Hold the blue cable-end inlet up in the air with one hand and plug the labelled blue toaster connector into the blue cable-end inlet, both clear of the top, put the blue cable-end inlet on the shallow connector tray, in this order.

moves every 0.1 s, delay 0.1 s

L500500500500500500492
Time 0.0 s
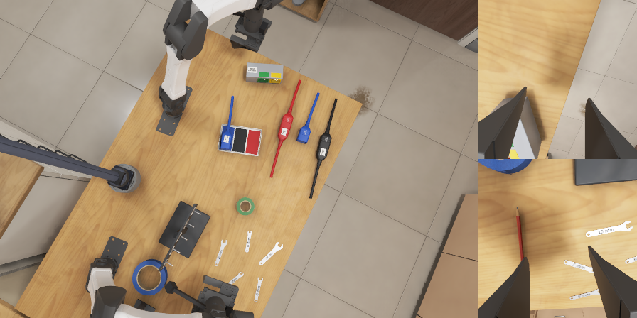C582 R471737185497600501535500594075 L499743401500600501535499594071

L500499494499502499500
L499498486498506498492
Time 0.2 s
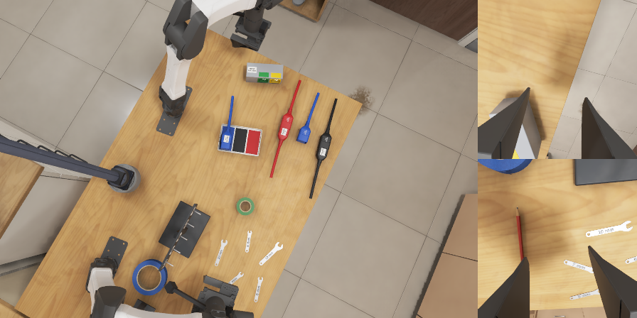C582 R471737185497600501535500594075 L499743400501600501537499593059

L498497470495513497500
L499495453493520495492
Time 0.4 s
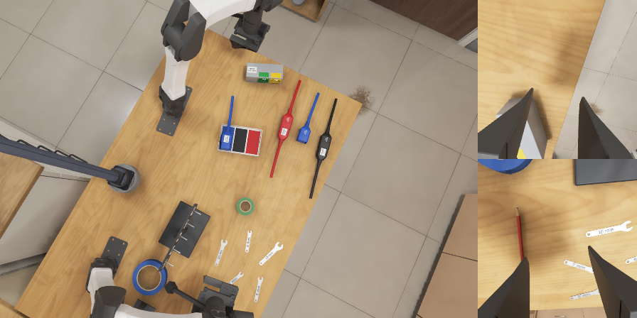C582 R471737185497600501535500594075 L499743396501600498543501590059

L499494441490526493500
L497495435489529492493
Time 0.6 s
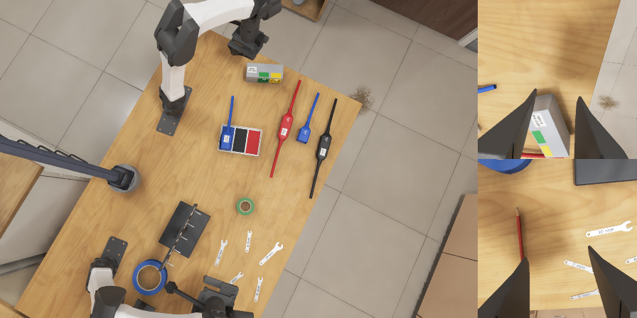C582 R471737185497600501535500594075 L498741381505599488562506578044

L496498434488530491500
L495500432488530492500
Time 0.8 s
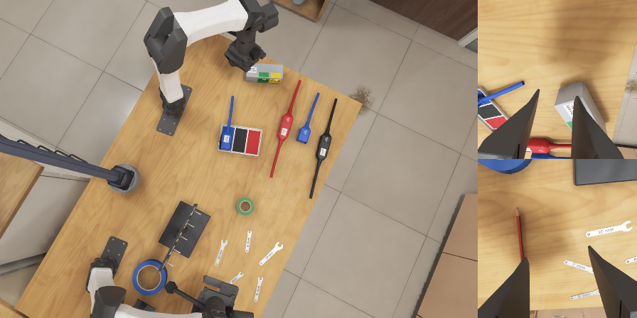C582 R471737185497600501535500594075 L497741371507598481573508568044

L495502431487530492500
L495503432487530492500
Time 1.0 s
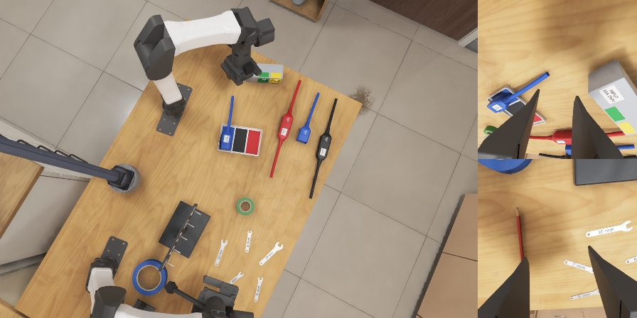C582 R471737185497600501535500594075 L496741358507596471586509550044

L494506432486530492500
L494508433486530492497
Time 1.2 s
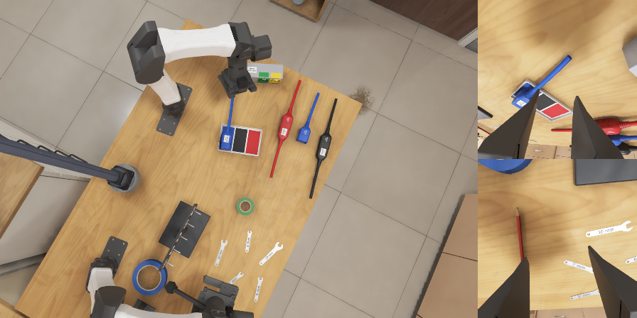C582 R471737185497600501535500594075 L494742344504592461595508530044

L494510435486529493497
L494510438487527493500
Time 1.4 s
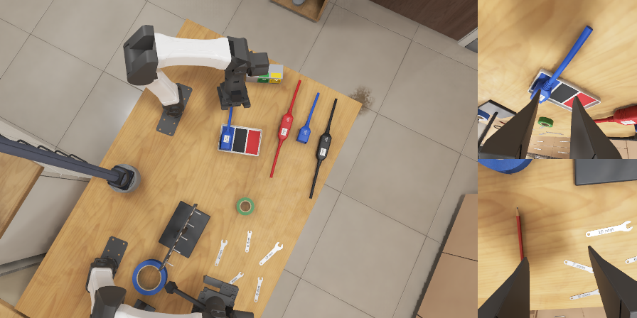C582 R471737185497600501535500594075 L493744331500588452599506510041

L495510448489522494500
L497508463492516496500
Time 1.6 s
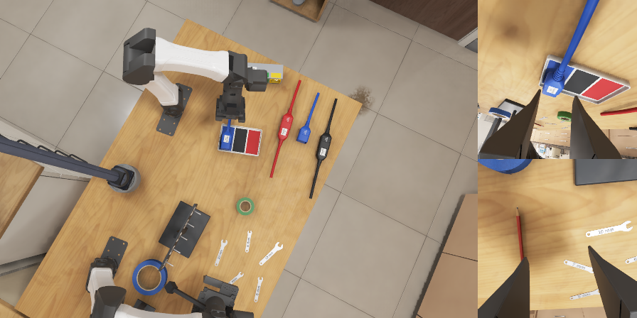C582 R471737185497600501535500594075 L491746320495583445600503494041

L499505478495510498500
L499502490
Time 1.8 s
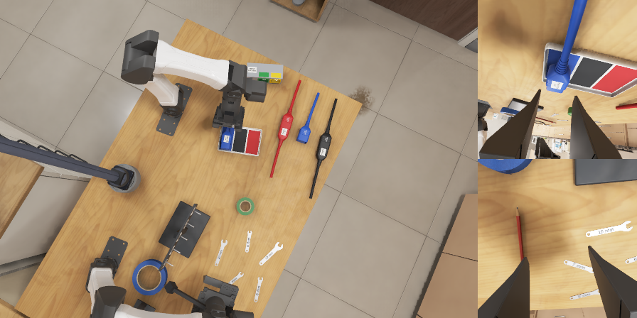C582 R471737185497600501535500594075 L491747315492581443599500487041

hold
hold
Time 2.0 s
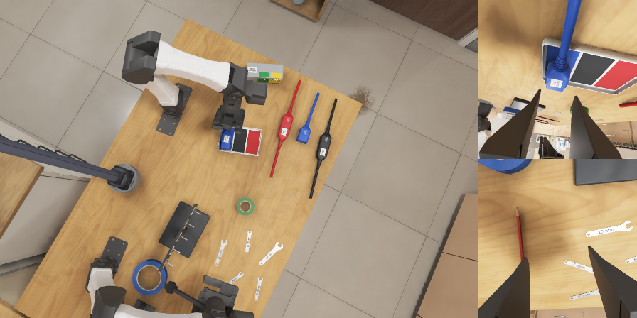C582 R471737185497600501535500594075 L491747315492581442599500486041

L499501499499501500495
L499504500500500499500
